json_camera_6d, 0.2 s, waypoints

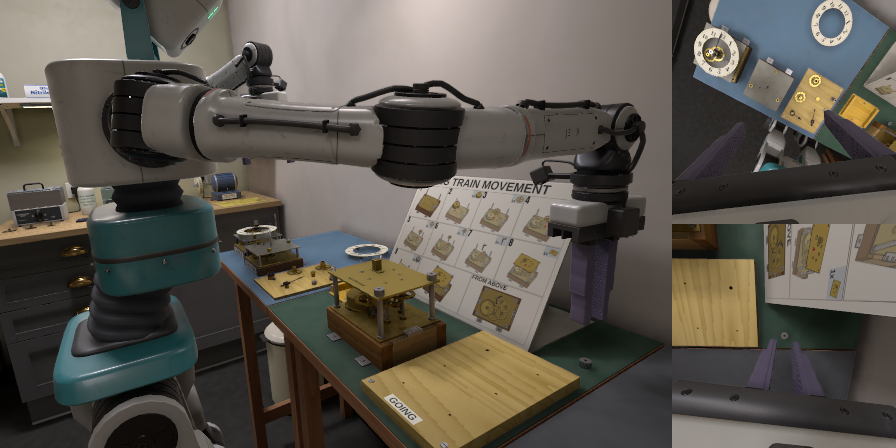R 367 128 566, 6 98 21, 93 -13 35, 24. L -181 -173 1041, 7 97 22, 91 3 -40, 128. Base. Camera 357, -7 -98 -21
{"right": {"position": [0.367, 0.128, 0.566], "rotation": [-0.365, -0.175, 0.915, 0.929, -0.129, 0.346], "gripper": 0.024}, "left": {"position": [-0.181, -0.173, 1.041], "rotation": [0.398, -0.224, 0.889, 0.915, 0.025, -0.403], "gripper": 0.128}, "base": [0.000, 0.000, 0.000]}

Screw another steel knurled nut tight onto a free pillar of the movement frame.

{"right": {"position": [0.370, 0.163, 0.574], "rotation": [-0.363, -0.171, 0.916, 0.929, -0.138, 0.342], "gripper": 0.024}, "left": {"position": [-0.182, -0.173, 1.041], "rotation": [0.398, -0.224, 0.890, 0.915, 0.026, -0.403], "gripper": 0.128}, "base": [0.000, 0.000, 0.000]}
